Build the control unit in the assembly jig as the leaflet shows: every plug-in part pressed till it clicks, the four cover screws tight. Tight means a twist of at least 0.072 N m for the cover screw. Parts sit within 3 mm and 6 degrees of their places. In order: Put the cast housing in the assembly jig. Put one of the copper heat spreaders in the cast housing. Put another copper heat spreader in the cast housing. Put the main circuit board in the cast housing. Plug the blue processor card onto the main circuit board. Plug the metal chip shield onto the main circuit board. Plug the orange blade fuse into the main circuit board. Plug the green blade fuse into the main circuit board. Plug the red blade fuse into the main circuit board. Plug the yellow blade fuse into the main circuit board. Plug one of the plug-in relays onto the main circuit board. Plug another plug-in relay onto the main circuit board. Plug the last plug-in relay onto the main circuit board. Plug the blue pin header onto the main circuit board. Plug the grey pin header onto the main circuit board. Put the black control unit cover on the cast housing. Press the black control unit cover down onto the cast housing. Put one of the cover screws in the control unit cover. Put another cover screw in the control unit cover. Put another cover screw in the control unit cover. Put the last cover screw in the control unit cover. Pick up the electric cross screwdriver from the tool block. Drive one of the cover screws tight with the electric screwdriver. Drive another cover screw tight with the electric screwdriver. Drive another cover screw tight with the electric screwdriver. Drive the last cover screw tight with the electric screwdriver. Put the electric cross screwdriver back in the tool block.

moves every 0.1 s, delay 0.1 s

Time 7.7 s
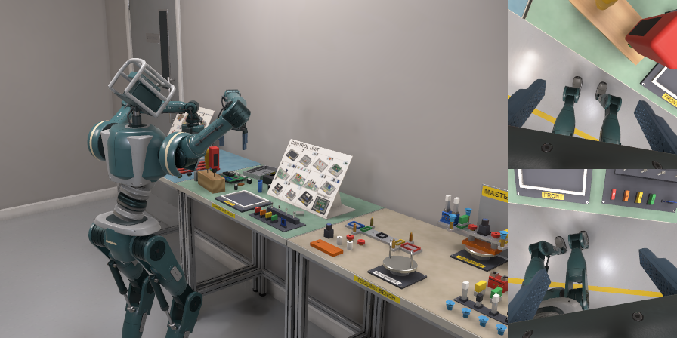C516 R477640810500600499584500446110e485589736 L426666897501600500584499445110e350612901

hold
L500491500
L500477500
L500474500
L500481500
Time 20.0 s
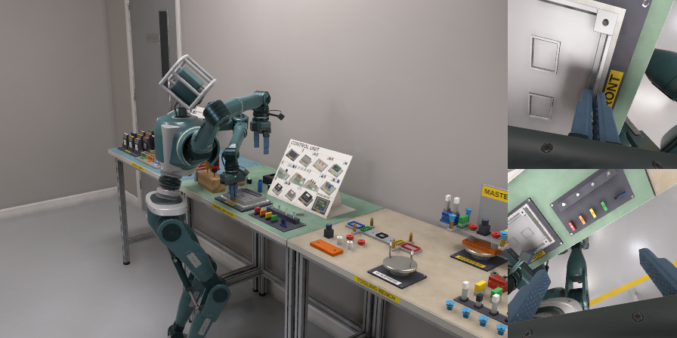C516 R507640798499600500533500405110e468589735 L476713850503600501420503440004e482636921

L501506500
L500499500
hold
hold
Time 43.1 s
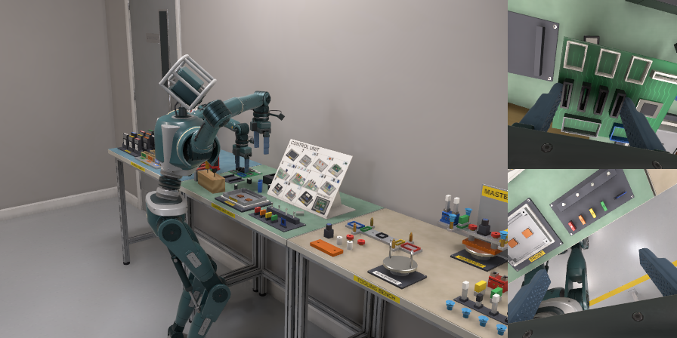C516 R507640798499600499533500405110e467590735 L486697912500600500560500420069e440632970

L503501435
L498507435
L496512435
L495517436
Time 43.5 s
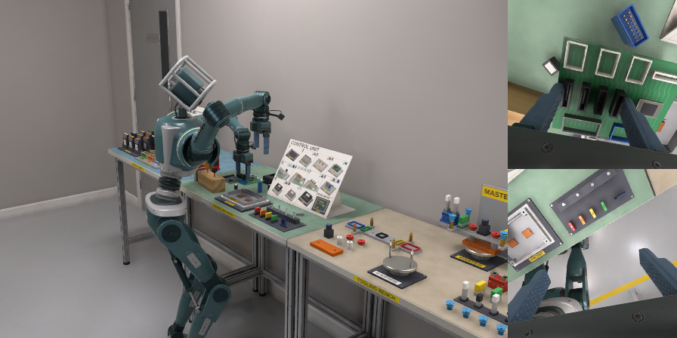C516 R507640798499600499533500405110e467590735 L486700884500600501560501420069e463633954

L496520441499499499500
L497518460
L499514481
L500508494
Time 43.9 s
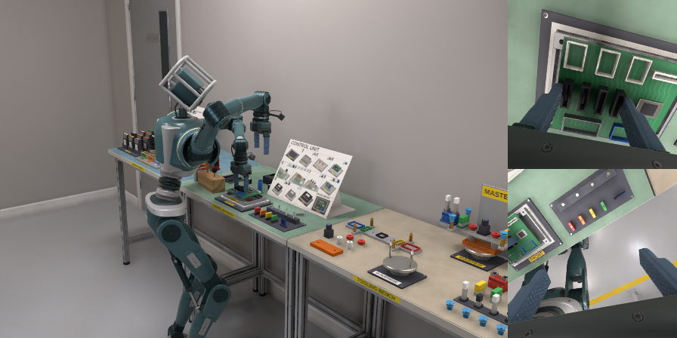C516 R507640798499600500533500405110e467590735 L485707865500600500560500420069e475639939

hold
hold
hold
L500500500499501501500
L500500499496501501500
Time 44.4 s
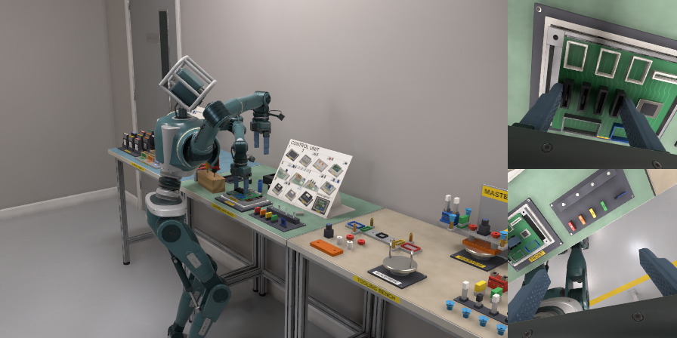C516 R507640798499600500533500405110e467590735 L485708865500600499560499420069e475639939

L500501499495500501500
L500502500497500501500
L500503500498500501500
L502502501
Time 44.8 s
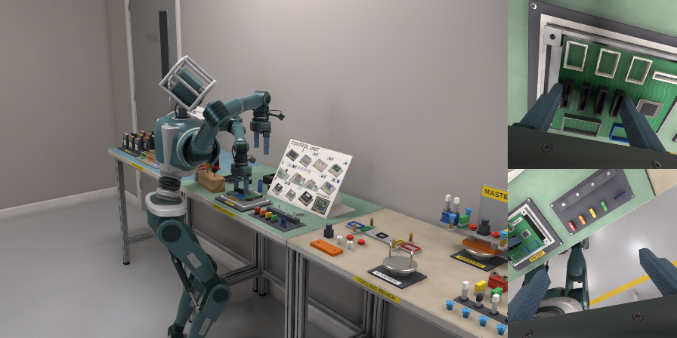C516 R507640798499600500533500405110e467590735 L485709865498600494560496420069e473641941

L502501502500500499500
L501501501501500498500
L500501500502500498500
L500501500502500498500
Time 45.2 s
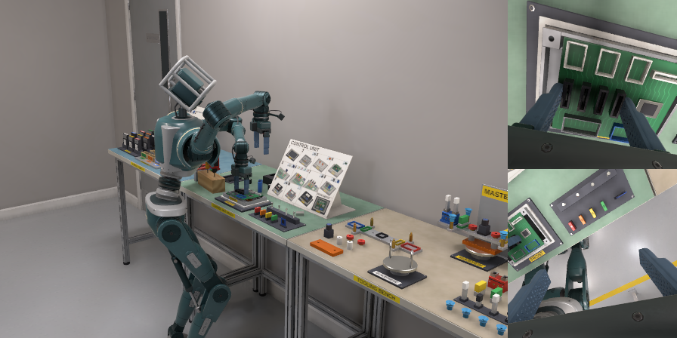C516 R507640798499600500533500405110e467590735 L485709865500600495560496420069e474641941

L500501500501500498500e501496499
L499500501e500496500
L498500502501500500500
L498501501502500501500
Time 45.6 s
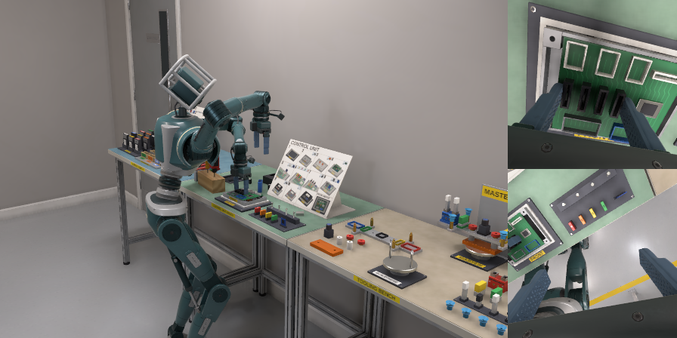C516 R507640798499600500533500405110e467589735 L485710865502600496560496420069e474640941

L500501500502500502500
L500502500502500502500
L500503499
L500505499
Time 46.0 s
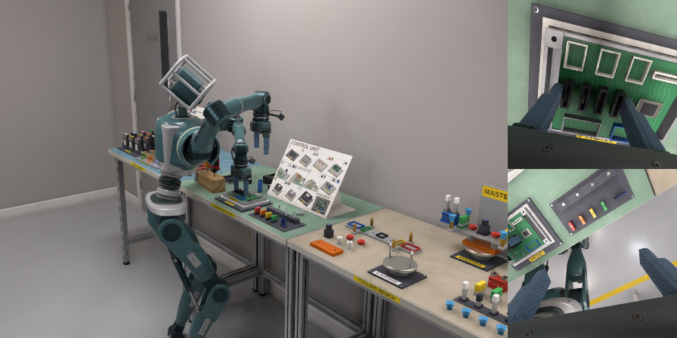C516 R507640798499600500533500405110e467589735 L485710865500600499560500420069e475640939

L500506500500500500500
L500505500
L500505500
L500505499
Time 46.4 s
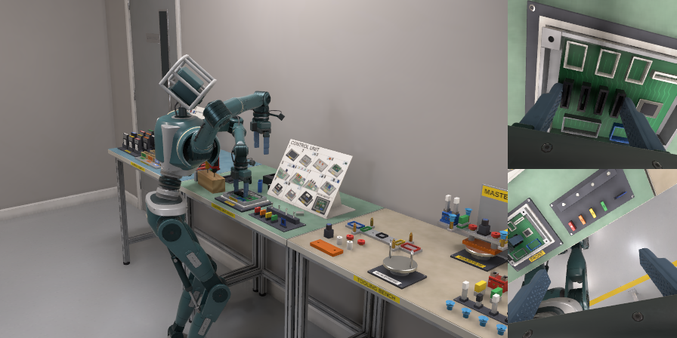C516 R507640798499600500533500405110e467589735 L485712865500600500560500420069e475641939

L500505500
L500500500
hold
hold
hold
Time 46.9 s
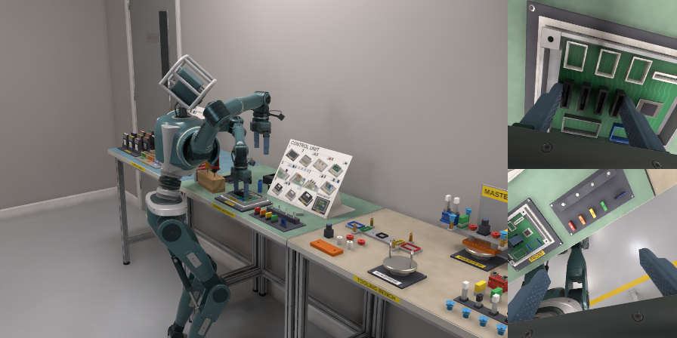C516 R507640798499600500533500405110e467589735 L485712865500600500560500420069e475641938

hold
hold
L500500500500500500510
L500500500500500500507
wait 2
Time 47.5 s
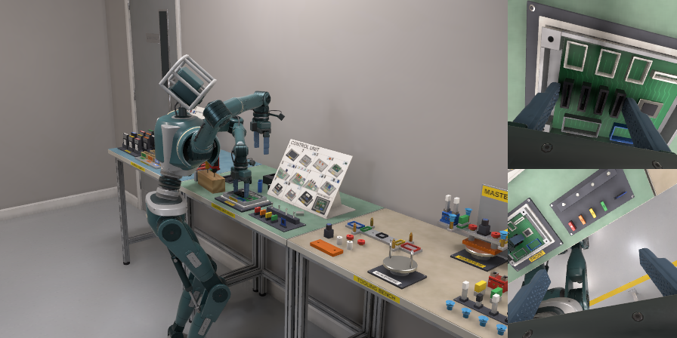C516 R507640798499600500533500405110e467589735 L485712865500600500560500420076e475641938

L500497500
L500489500
L501484504
L502485516500499500500
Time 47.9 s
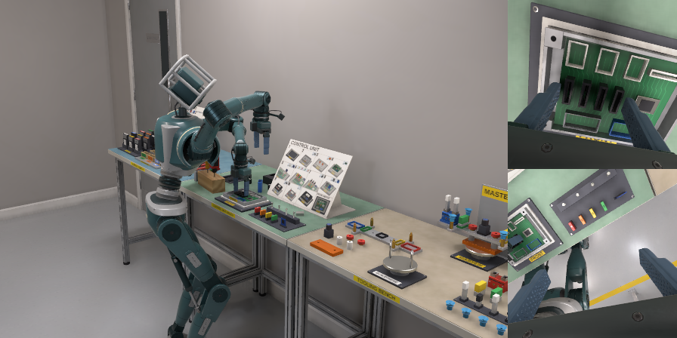C516 R507640798499600500533500405110e467589735 L485708866500600499560500420076e475639939

L504490532500497501463
L507494549500495500500
L508496561500494500500
L509497565500495500500
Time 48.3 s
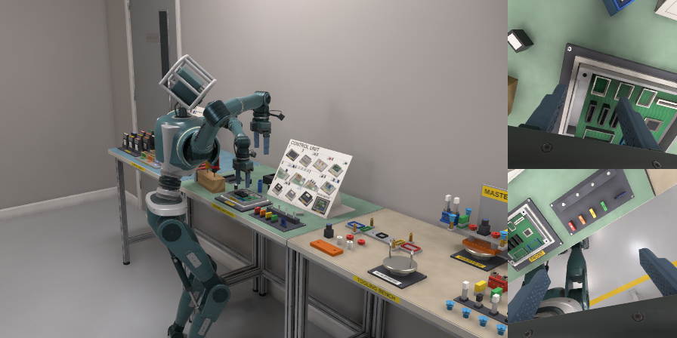C516 R507640798499600500533500405110e467589735 L488705886500600499565499424053e462636956

L509498565500495500500
L509499565501495500500
L509500565501494500500e458497524
L509500564501494500500e462496519
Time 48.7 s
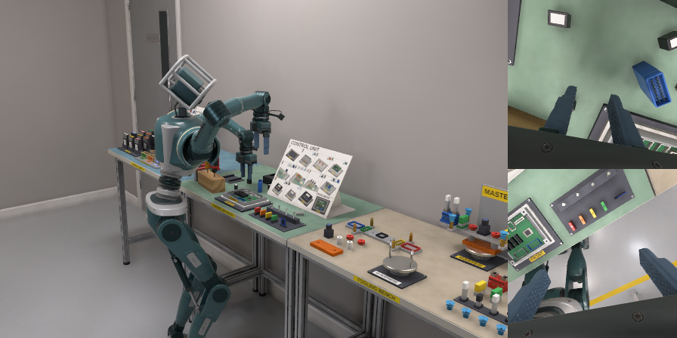C516 R507640798499600500533500405110e467590735 L492704915500600499571499429039e442635970

L507500555501495500500e470498513
L504504534501497500500
L502507515
L501504505
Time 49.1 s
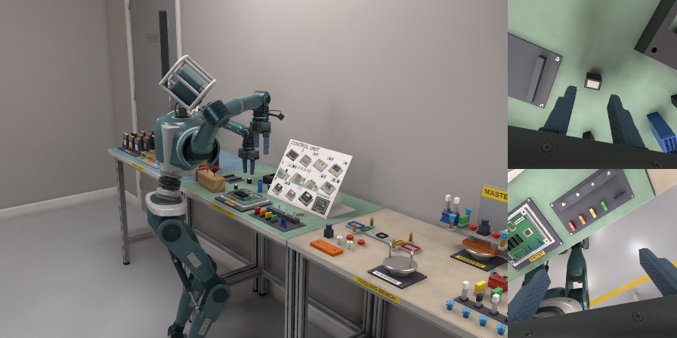C516 R507640798499600500533500405110e467590735 L494706931500600500574500433039e433635973

L501501501500499500500
hold
L500500499500500500500
hold
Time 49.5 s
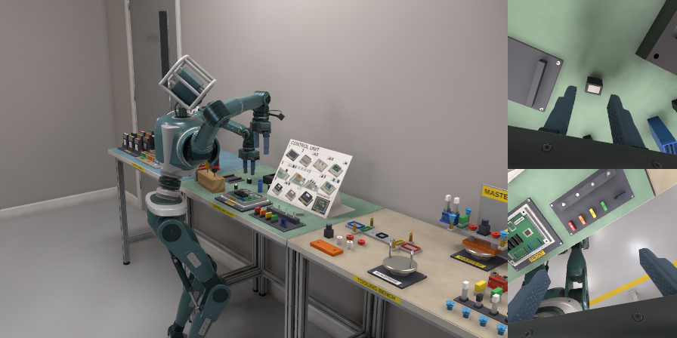C516 R507640798499600500533500405110e467590735 L494706931500600500575500433039e433635973

hold
R500500499500501500500
R502501498500503500500
R504502495501507499500
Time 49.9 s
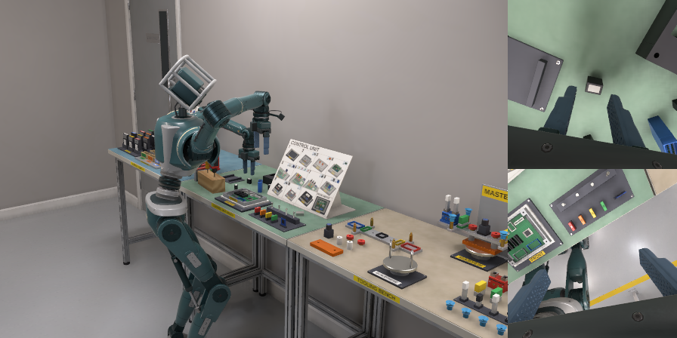C516 R507641797499600500531500405110e467590735 L494706931500600500574500433039e433635973

R506503492501512499500
R508505490501516499500e500508493
R510507487501519499500e501511491
R511509484502523499500e499514489
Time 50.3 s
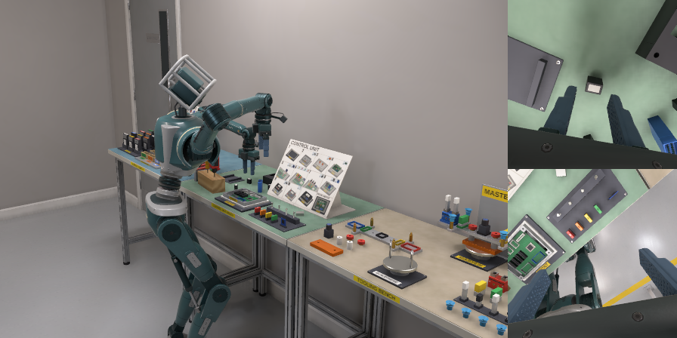C516 R511643793501600501508501400110e467593731 L494706931500600500574500433039e433635973

R512511483502527499500e498515489
R513514482502529500500e499517489
R513516480502532500500e499520488
R513519480502534500500e499522488
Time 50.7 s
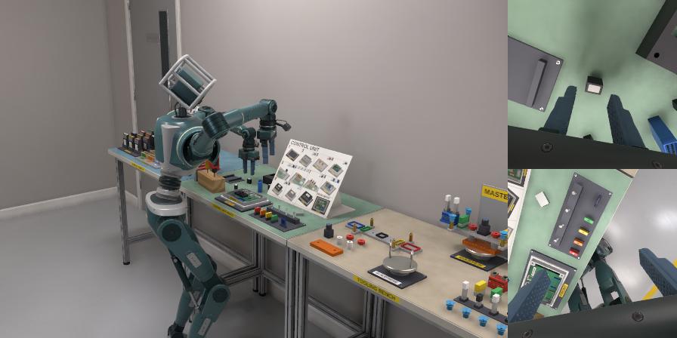C516 R516648785503600504464505407110e466601726 L494706931500600500574500433039e433635973

R512522480502536501500e500523489
R512524481502537501500e501525489
R512526483502538502500e503526490
R511529485502538502500e504527492
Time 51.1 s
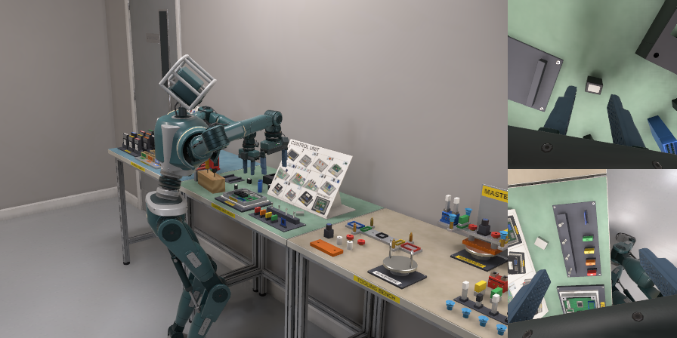C516 R521657778504600506425506435110e467609722 L494706931500600500574500433039e433635973

R510531487501538503500e504528493
R509532490501537503500e506529495
R508533493500536503500e506527496
R507533496500535503500e506527497
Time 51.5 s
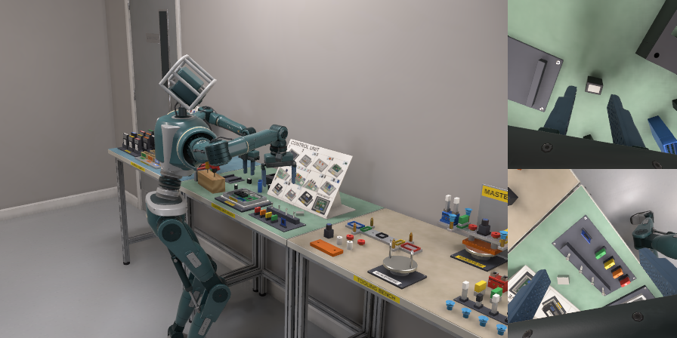C516 R526673773502600506400503493110e470625719 L494706931500600500574500433039e433635973

R506532498500533503500e509528500
R505531501499531502500e509524501
R504529504498529502500
R504527506498526502500
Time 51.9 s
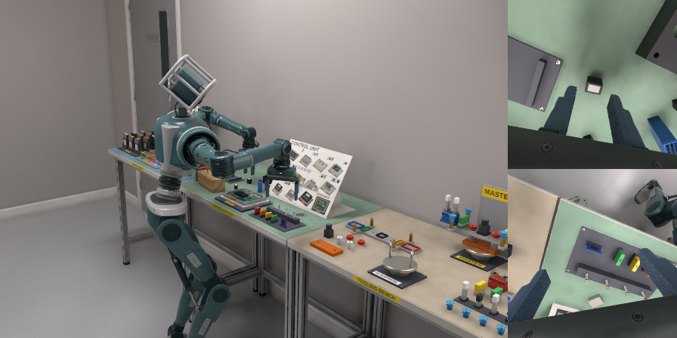C516 R529686773501600504408499540110e474636720 L494706931500600500574500433039e433635973

R503525506499524502500e509519504
R503522507499521501500e508513504
R503519507498518500500e509511505
R502517507498516500500e508511505
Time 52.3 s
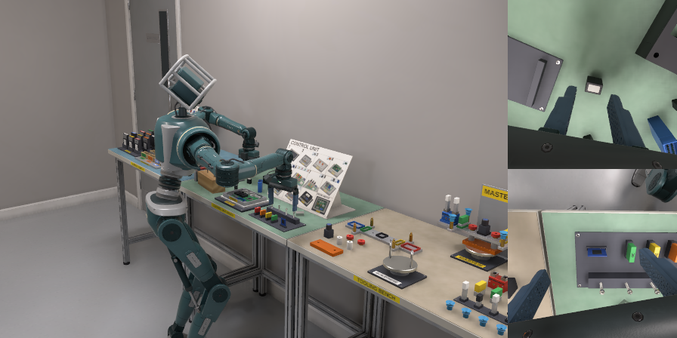C516 R530696776500600502426498567110e477644722 L494706931500600500574500433039e433635973

R501513506499513500500e505511504
R501510505499510500500e504509503
R501508504499507500500
R501504503500504500500
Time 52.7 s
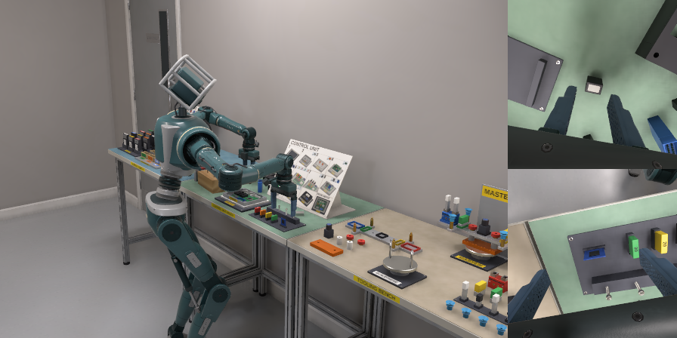C516 R531701778500600500438500579110e480648723 L494706931500600500574500433039e433635973

R500502501500502500500
hold
hold
R499500500500499500460
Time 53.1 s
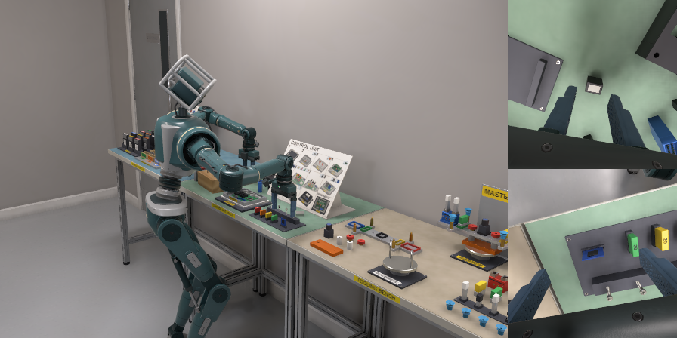C516 R531702779500600500440499580110e480648724 L494706931500600500574500433039e433635973

R499499500500499500460
R500499500500500500460
R500500500500500500460
R500500500500500500460
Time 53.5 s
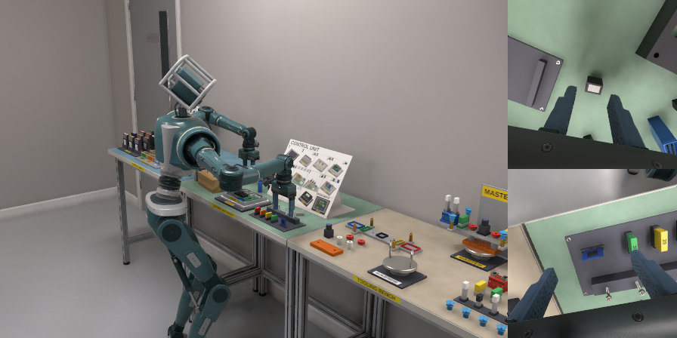C516 R531702779500600500439499579081e480648723 L494706931500600500574500433039e433635973

R500500500500500500466
hold
hold
hold
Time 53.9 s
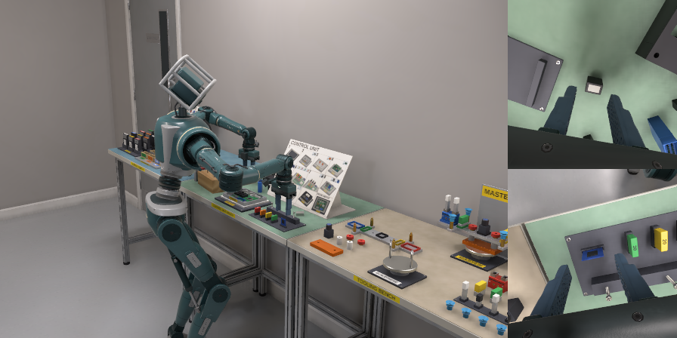C516 R531702779500600500439499579047e480648723 L494706931500600500574500433039e433635973

hold
R500513500
R501524501500500499500
R501523501
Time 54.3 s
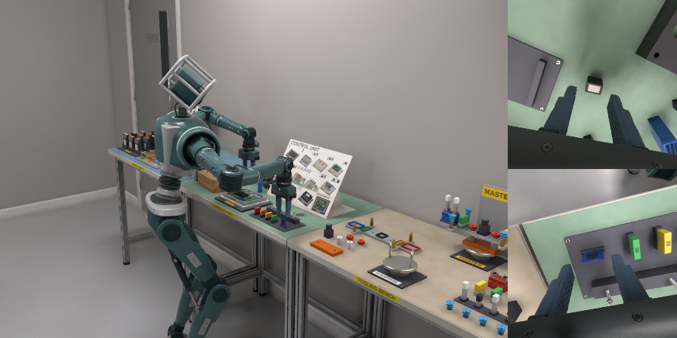C516 R531705779500600500439499579047e480648723 L494706931500600500574500433039e433635973

R500516500
R500509500
hold
hold
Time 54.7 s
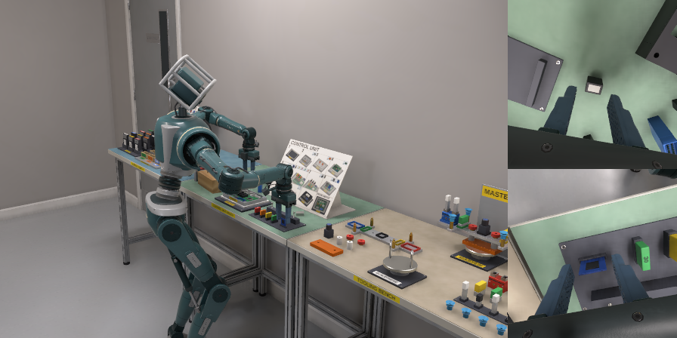C516 R531711779500600500439500579047e480651724 L494706931500600500574500433039e433635973

R500500500500500500475
hold
hold
hold
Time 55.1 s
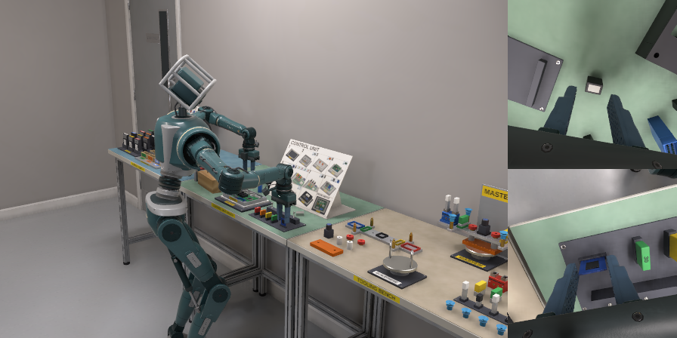C516 R531711779500600500439500579032e480651724 L494706931500600500574500433039e433635973

hold
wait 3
R499495501
R499490501
R500485500501499500500
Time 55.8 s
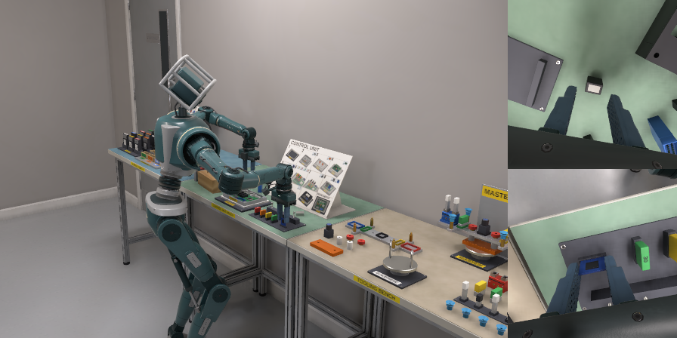C516 R531710779500600500439500579031e480650724 L494706931500600500574500433039e433635973

R499482503
R495478516
R490477532
R485480546
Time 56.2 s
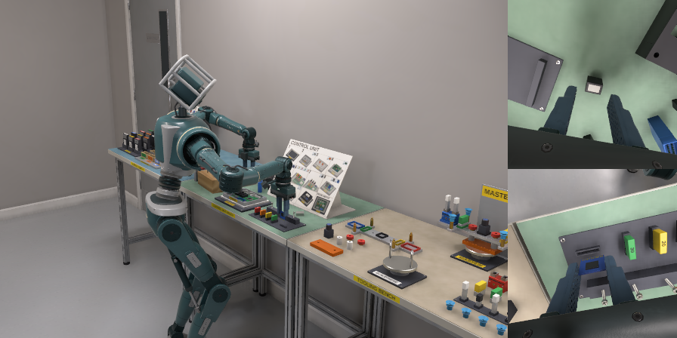C516 R530703782501600501439499579031e481650724 L494706931500600500574500433039e433635973

R481485554
R480490558e536519535
R480494559e539503538
R479496559e539495541
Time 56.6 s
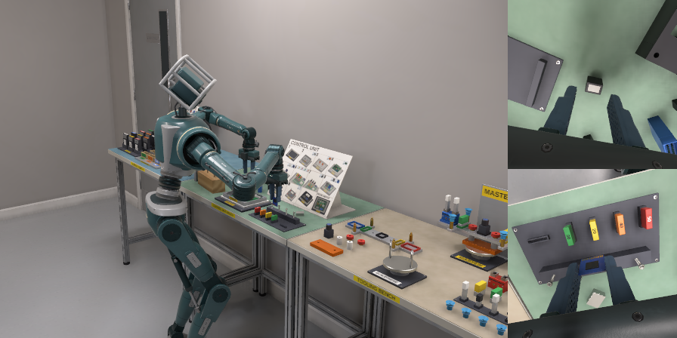C516 R521695807501600500438500579031e498660741 L494706931500600500574500433039e433635973

R479499559e537490543
R480502559e535487548
R480503559501501501500e531488552
R481504560e525495557
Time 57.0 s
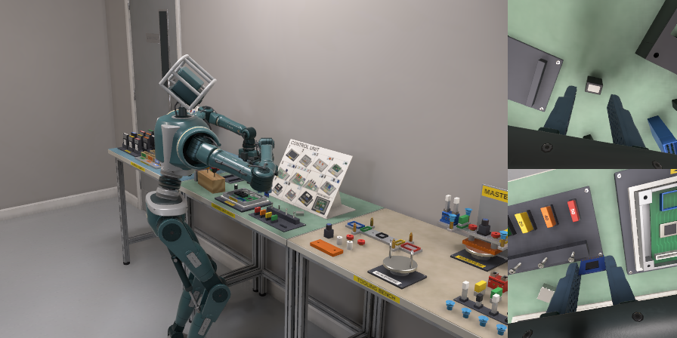C516 R512695833501600500438500579031e514655762 L494706931500600500574500433039e433635973

R482505558e518498557
R485509546e511497546
R490511531e505500530
R495513515e501504513
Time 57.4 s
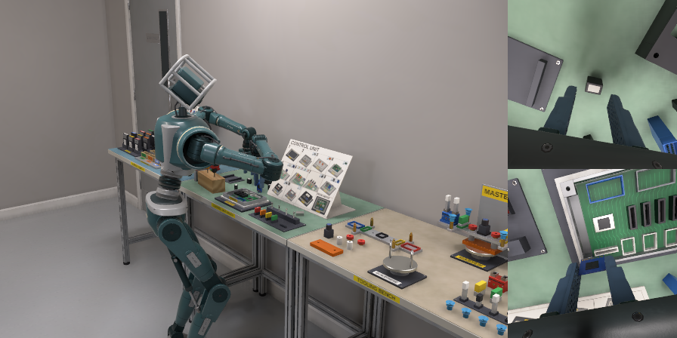C516 R504698855500600500439500579031e519655783 L494706931500600500574500433039e433635973

R499513504e499505502
R500508500e499504497
Re499503499
R500500500
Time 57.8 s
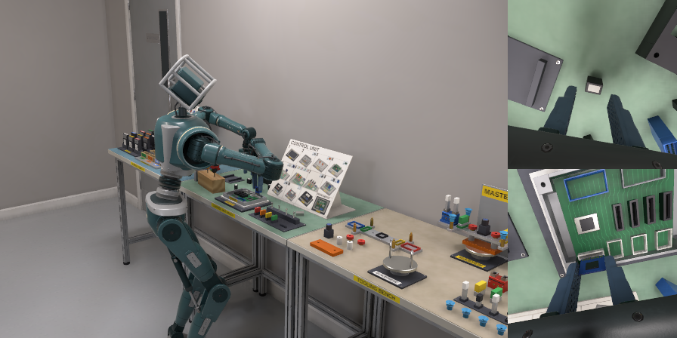C516 R504703857500600501439499579031e519656784 L494706931500600500574500433039e433635973

hold
hold
R501501500
R502503499
R502505499
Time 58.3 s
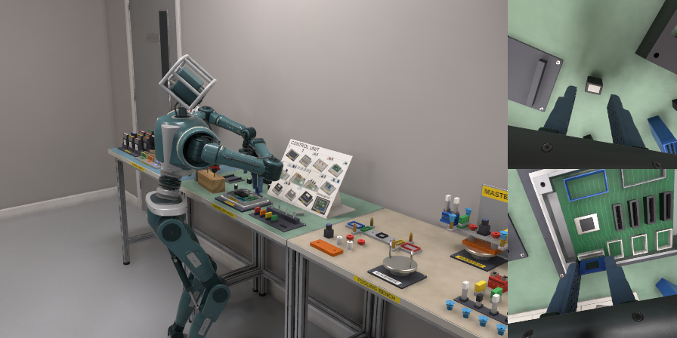C516 R504703857500600501439499579031e519657783 L494706931500600500574500433039e433635973

R501505500
R500505500
R500506500
R500506500
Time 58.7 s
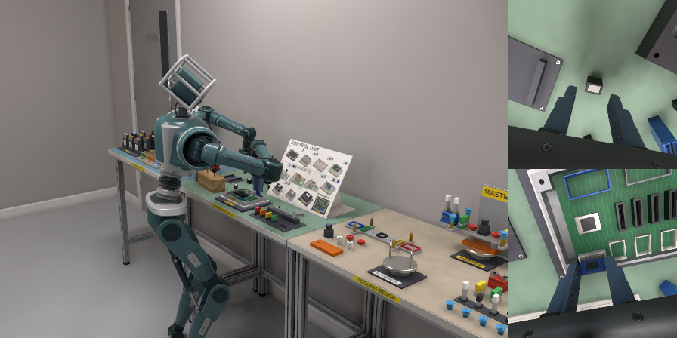C516 R504705857500600501439499579031e518658783 L494706931500600500574500433039e433635973

R500506500
R500506500
R500507500
R500509500
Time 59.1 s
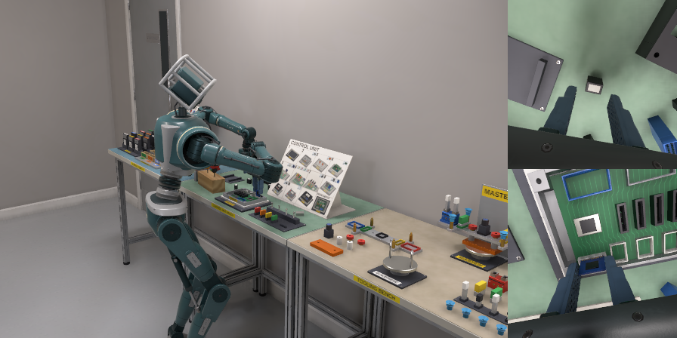C516 R504706857500600501439499579031e518658783 L494706931500600500574500433039e433635973

R500510500500500500500
R501500500
hold
R500501500
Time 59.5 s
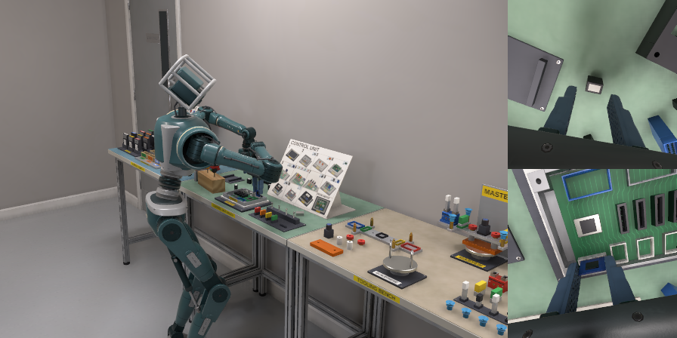C516 R504706857500600501439500579031e518658783 L494706931500600500574500433039e433635973

hold
hold
hold
R500501500500500500510
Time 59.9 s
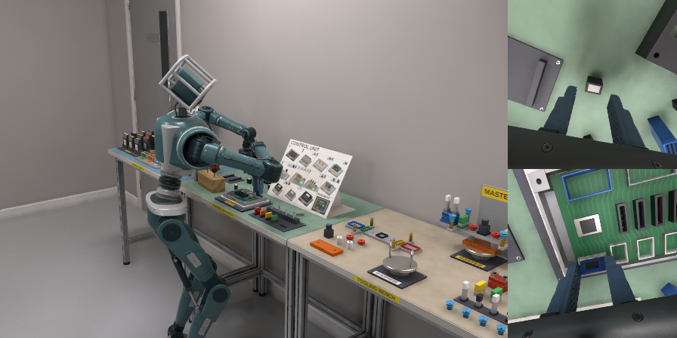C516 R504707857500600500439500579031e518658783 L494706931500600500574500433039e433635973

R500501500500500500507
hold
R500493500
R500482500
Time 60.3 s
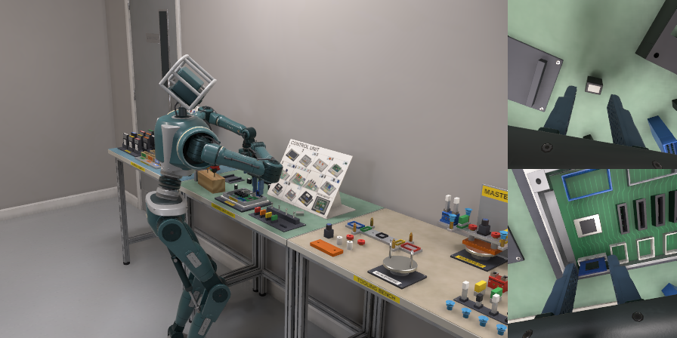C516 R504707857500600500439500579038e518658783 L494706931500600500574500433039e433635973

R508480494500503500500
R520486483500509500506
R532494472500514500500
R540501465500517500500
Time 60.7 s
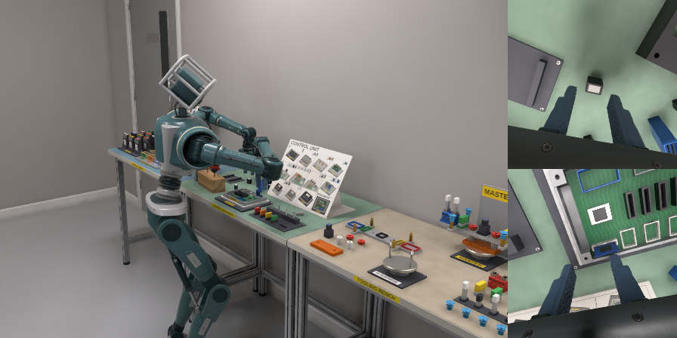C516 R512700850501600500449500586044e518654776 L494706931500600500574500433039e433635973

R544506462500518500500
R544508460500518500500
R544509460500517500500
R544510460500517500500
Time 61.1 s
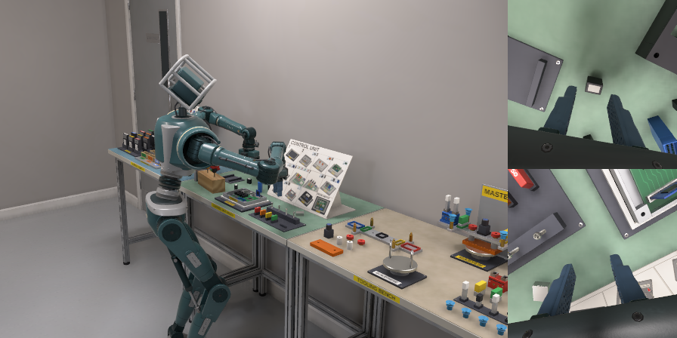C516 R532703833500600501474499597044e513653760 L494706931500600500574500433039e433635973

R544510461500518500500
R543510461500518500500
R533509470500514499500
R518508484499508499500
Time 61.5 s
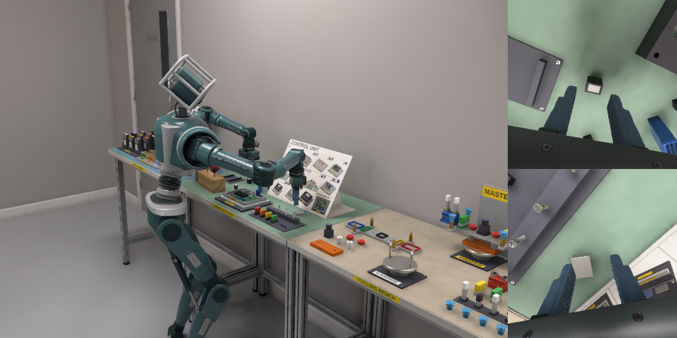C516 R550707818500600501499499600044e510653753 L494706931500600500574500433039e433635973

R507506495
R502503499
R500501500500500500500
hold
